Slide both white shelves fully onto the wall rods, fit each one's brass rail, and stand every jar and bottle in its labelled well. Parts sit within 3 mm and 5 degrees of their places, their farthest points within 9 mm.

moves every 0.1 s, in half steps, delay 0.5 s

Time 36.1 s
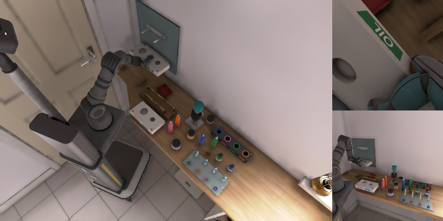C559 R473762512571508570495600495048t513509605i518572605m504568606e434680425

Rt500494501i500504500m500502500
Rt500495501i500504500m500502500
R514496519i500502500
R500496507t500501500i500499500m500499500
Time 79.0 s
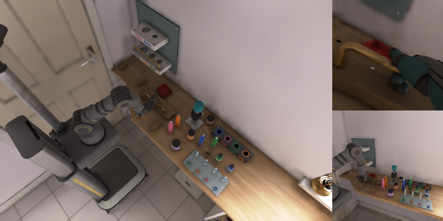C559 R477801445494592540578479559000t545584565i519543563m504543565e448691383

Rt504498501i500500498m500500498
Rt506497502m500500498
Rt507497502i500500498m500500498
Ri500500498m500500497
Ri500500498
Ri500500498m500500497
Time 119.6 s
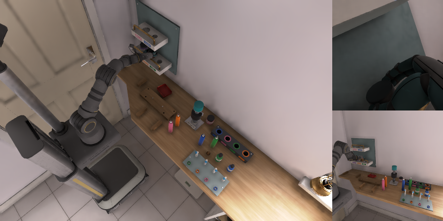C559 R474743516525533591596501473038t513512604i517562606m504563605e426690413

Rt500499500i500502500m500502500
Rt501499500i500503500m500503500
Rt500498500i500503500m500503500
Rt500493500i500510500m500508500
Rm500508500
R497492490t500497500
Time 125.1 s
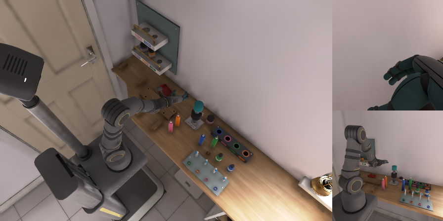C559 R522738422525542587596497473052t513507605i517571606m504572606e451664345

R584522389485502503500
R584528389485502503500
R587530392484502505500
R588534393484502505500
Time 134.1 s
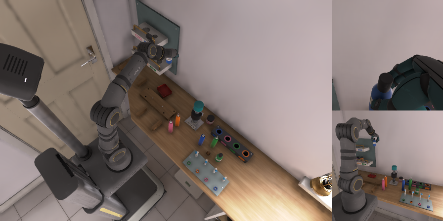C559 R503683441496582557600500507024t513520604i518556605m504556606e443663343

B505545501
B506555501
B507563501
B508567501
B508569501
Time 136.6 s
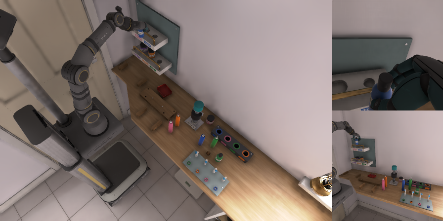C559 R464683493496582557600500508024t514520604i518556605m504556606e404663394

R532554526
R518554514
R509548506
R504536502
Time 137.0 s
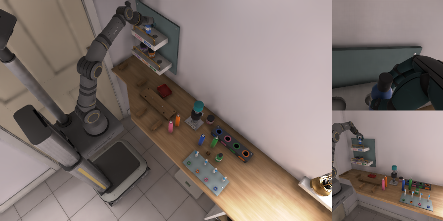C559 R475683503495584554600501508024t514520604i518556605m504556606e416669407

R502530499
R502524499
R502522499
R502514499
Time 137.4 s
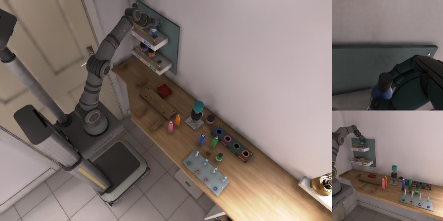C559 R481692509495585553600501508024t514520604i518556605m504556606e421673413

hold
hold
hold
Rt500513497i500492498m500495498
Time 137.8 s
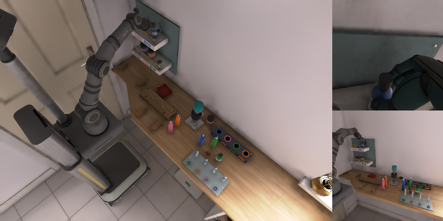C559 R482698509495584553600501508024t514520604i518556605m504556606e421673412

Rt500504499i500497499m500498499
Rt500499500i500501500m500501500
Rt500499500m500501500
Rt500499500i500502500m500502500
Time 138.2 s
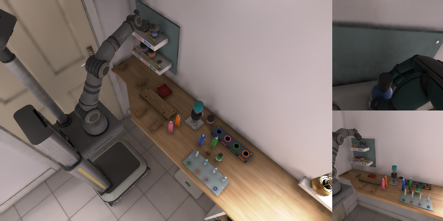C559 R482699509495584553600501508024t514520604i518556605m504556606e420673412

Rt500499500i500503500m500503500
Rt500495500i500507500m500507500
Rt500493500i500508500m500509500
R501490494t499495500
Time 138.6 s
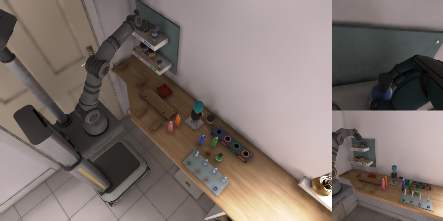C559 R482699509495584553600501508027t514517604i518557605m504557606e420673412

R497474485t499498500
R493456473
R486446458
R481448440
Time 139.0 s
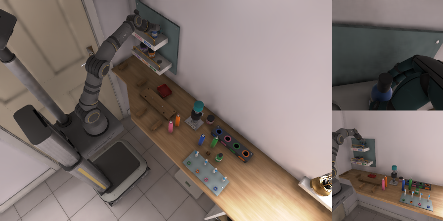C559 R482699509495584553600501508035t514514605i518563606m504562606e420673412

R474462417
R470478401
R466490393
R468496402
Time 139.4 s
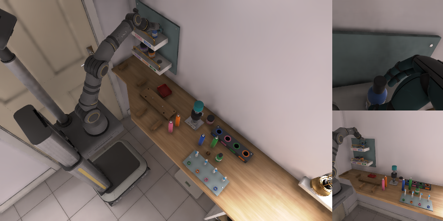C559 R481695507495584553600501508044t513511605i518567605m504567606e420672411

R475498422
R484498447
R493500473
hold
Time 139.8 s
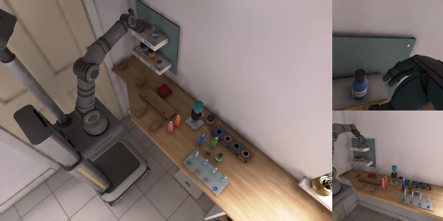C559 R476689493495584554600501508044t513511605i518567605m504567606e412666400

R502500499
hold
hold
B500497500
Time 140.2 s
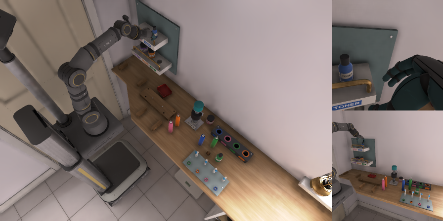C559 R472689481495584554600501508044t513511605i518567605m504567606e401662390

B499489500
B498475499
B496461499
B495449499
B494440499
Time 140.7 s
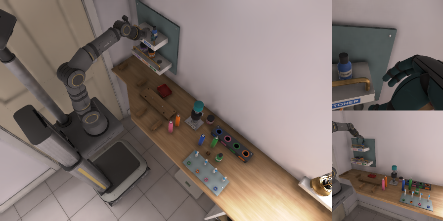C559 R472689480495584553600501508044t513511605i518567605m504567606e400662389

B494434499
R502500499 B494432499
B494433499
B495438498
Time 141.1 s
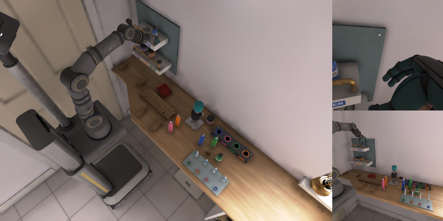C559 R479689472495585553600501508044t513511605i518567605m504567606e405662383

B495447499
B496458499
B497471500
B499485499
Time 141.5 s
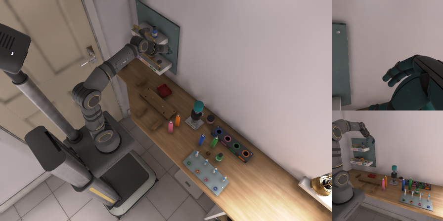C559 R496689451495584553600501507044t513511605i518567605m504567606e421662363

hold
hold
hold
hold
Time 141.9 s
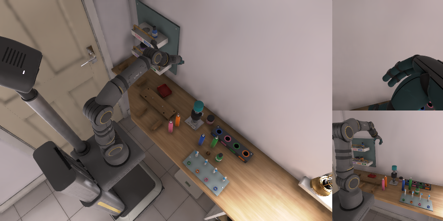C559 R510688434495584554600501507044t513511605i518567605m504567606e437662344

hold
hold
hold
R521506482501500502500t500497500i500504500m500504500
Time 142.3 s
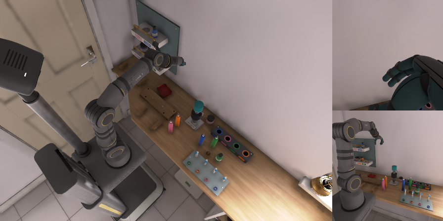C559 R510689434496584553600501507044t513511605i518567605m504567606e438662343

R544516463501502504500t500494500i500507500m500506500
R576526437502502506500
R593532424502504506500
R601538414502504506500
R600544410502504506500
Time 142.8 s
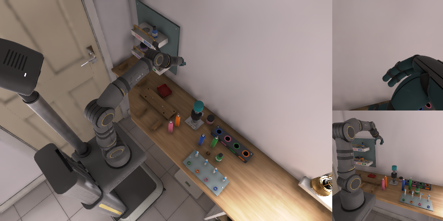C559 R510689433496584553600501507044t513511605i518567605m504567606e438662344

R593552407505504506500
R589558405505504506500
R580566402505504504500
R572574402505504504500
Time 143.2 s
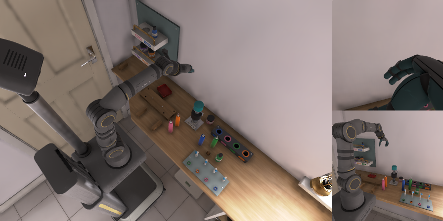C559 R522693423494584554600504506055t513505605i518573605m503573606e439662343

R562582402506504501500
R553586404506504501500
R545592403506504501500
R541594403507504500500
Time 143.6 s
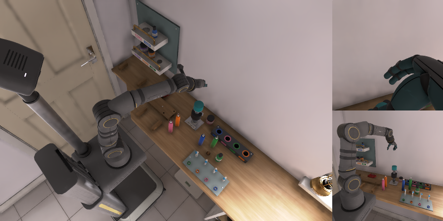C559 R537702408492582557600508504056t513505605i518574605m503573606e444663343

R540598406507504500500
R541598408509504498500
R544598408509504498500
R545598410508502497500
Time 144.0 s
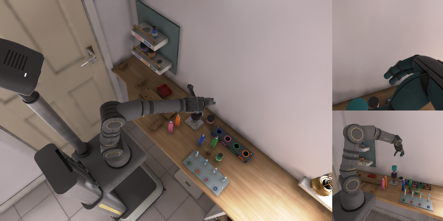C559 R547715391492580560600509502056t513505605i518574605m503573606e449663342

R548598410509502496500
R551596411509502496500
R554596411511502495500
R556596414511500495500
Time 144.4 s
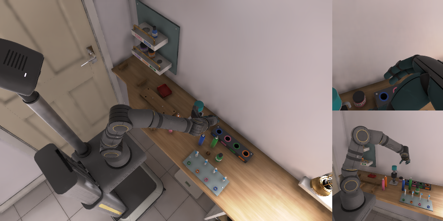C559 R554732375493577564600509500056t513505605i518574605m503573606e457666340

R557596416512500493500
R559596415512502493500
R559596415512502493500
R555592420511502495500
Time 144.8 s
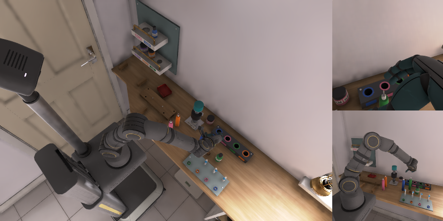C559 R562748360496573568600507499056t513505605i518574605m504573606e470672335

R548578433508502494500
R535558450506502495500
R520534470
hold
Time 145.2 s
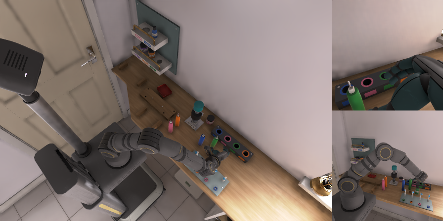C559 R573766344498568574600503500056t513505605i518574605m503573606e487690324

hold
hold
hold
hold
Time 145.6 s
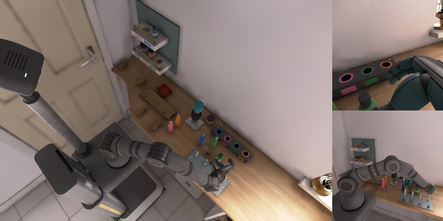C559 R580777334500564576600501499056t513505605i518574605m503573606e492703318

hold
R500498503
hold
R500498503
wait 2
R499512513
R499524523
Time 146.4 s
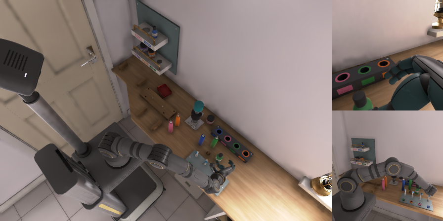C559 R580778333501564577600500499056t513505605i518574605m503573606e493706317

R499538536
R498542538
R498544541500498500500
R498542538t500503500i500498500m500497500
R499538536t500509500i500492500m500491500
R500532530t500512500i500488500m500488500
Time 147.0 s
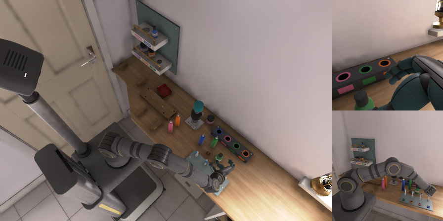C559 R580779335501564577600500499056t513505605i518574605m503573606e493706318

R500522520t500512500i500488500m500487500
Rt500510500i500488500m500487500
Rt500499500i500495500m500499500
Rt500505499i500498499m500499499
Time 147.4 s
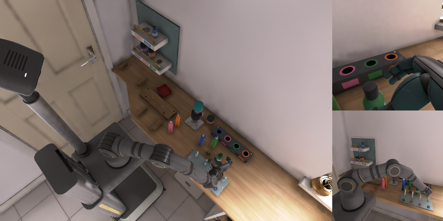C559 R580787341500564577600500500055t513506605i518573605m504573606e495710319

Rt500513497i499495498m500498498
Rt501517496i499493498m500496498
hold
R501496502t500517496i500489497m500492498
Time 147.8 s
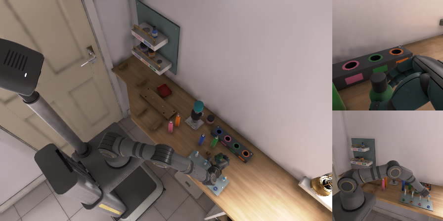C559 R580791345500564577600500500032t513516605i518560606m504560606e496712320

R501474502
R500444503
R499412506500502500500
R497392510
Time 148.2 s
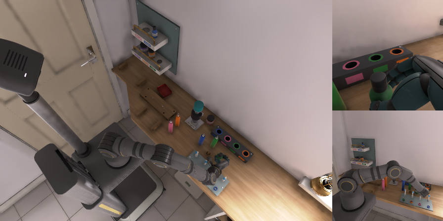C559 R580791345500564577600500500031t513517604i518560605m503560605e496712320

R497380520497504500500
R495372531497504500500
R492368543496506498500
R489368553497506500500
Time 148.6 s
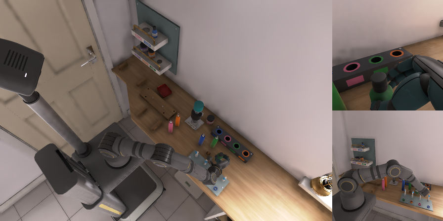C559 R580788345500564577600500500030t513517604i518559605m503559605e495709320

R487370559497506500500
R482374567497506500500
R476384575497506500500
R467394586
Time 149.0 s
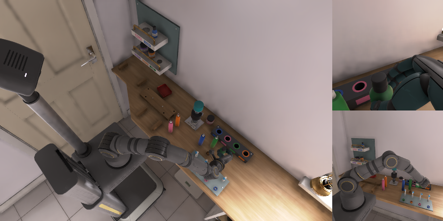C559 R580769348502565576600500497030t512517604i518559605m503559605e490695324

R457408596
R449424607501502502500
R441442613
R436456619502500503500
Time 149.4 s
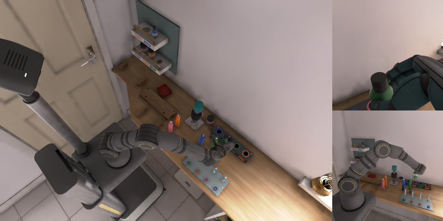C559 R578747357505566575600499494030t512517604i518559605m503559605e481681331

R431468620502500503500
R431472620504500505500
R429476619
R429476619502498503500
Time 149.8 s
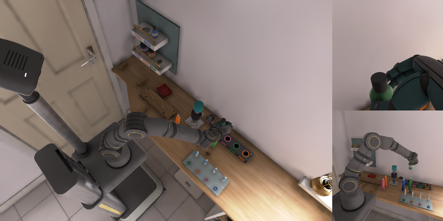C559 R571730373507567574600499491030t512517604i518559605m503559605e470672337

R425480617504498502500
R422482617506498501500
R418486612506498498500
R414490610508498497500
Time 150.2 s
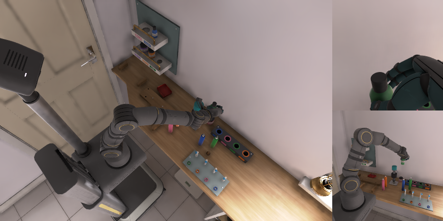C559 R560724393506566575600501491030t512517604i518559605m503559605e460667342

R415494604506498495500
R415498597508500494500e469498522
R413500594510500493500e468498528
R405502594510498490500
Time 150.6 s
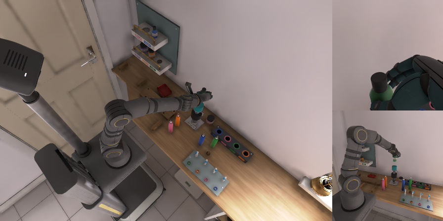C559 R548720413505565576600503491030t512517604i518559605m503559605e453665346

R398506597512498489500
R394510595511498487500
R390516590512498486500
R389518586513498483500
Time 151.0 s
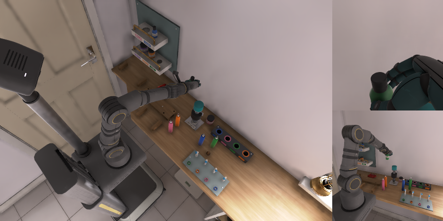C559 R534719431506561579600500492030t512517604i518559605m503559605e448664348

R385520584515498484500
R387522583514498482500
R386522581515498484500
R389522582516498481500
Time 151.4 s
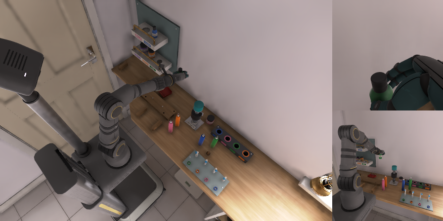C559 R517720448509556583600495492030t512517604i518559605m503559605e444664353

R387522580516498481500
R387524580514498482500
R402520569514498485500
R424516556512498489500t502516496i499490498
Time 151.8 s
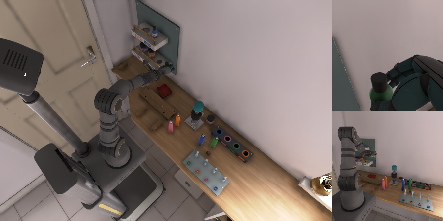C559 R498723462514548587599486493030t512517604i518559605m503559605e442666360

R453508534507498492500
hold
R494500502502500499500
hold
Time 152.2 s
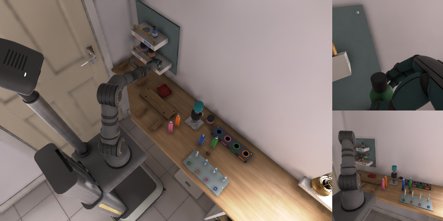C559 R479727476518539590597475492030t512517604i518559605m503559605e440671372

R502500499
R503498500
R515498511
R533498528
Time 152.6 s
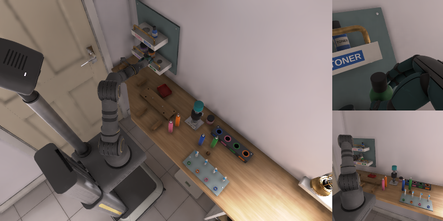C559 R469729484519534592595470491030t513517604i518559605m503559605e438676380

R551498547500500497500
R565498559
R570500565499502498500
R572504564495502504500
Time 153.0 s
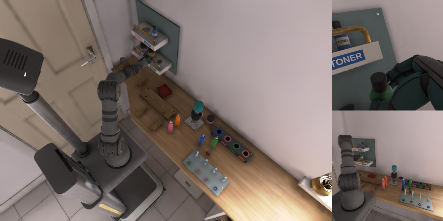C559 R468729484519533592595470491030t513517604i518559605m503559605e438677380

R558512552487502512500
R543520535478500521500
R524526519473500527500t500517496
R515530511471500531500
